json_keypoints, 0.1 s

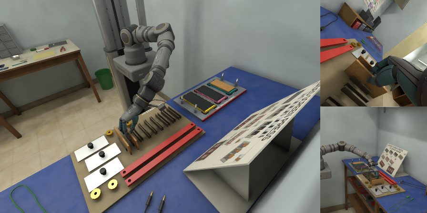R 539 -317 842, 0 -26 -97, 1 -97 26, 2, tips 13 33 105, 20 47 106, 6 47 106. Base. Camera 945 -419 1288, -64 41 -64, 60 80 -9
{"arm": {"points": [538.8, -285.7, 957.7, 539.4, -306.6, 839.0, 539.5, -327.5, 844.7], "thumb": [12.7, 32.6, 104.7], "index": [20.0, 46.9, 105.5], "middle": [5.6, 46.9, 105.7]}, "base": [0.0, 0.0, 0.000]}

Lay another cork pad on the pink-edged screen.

{"arm": {"points": [539.0, -285.2, 989.9, 539.9, -306.6, 871.4, 540.0, -325.9, 876.6], "thumb": [13.7, 44.4, 100.4], "index": [18.8, 41.5, 103.6], "middle": [4.8, 41.6, 103.4]}, "base": [0.0, 0.1, 0.000]}
